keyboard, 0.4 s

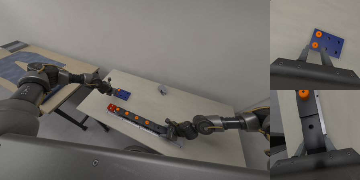R 206 710 169, -40 90 19, 42 0 91, 52. L -192 674 502, 14 88 45, 95 0 -30, 39. Base. Camera 746, 0 79 62, 100 0 0

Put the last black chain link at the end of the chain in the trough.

R> a4 w1 x13
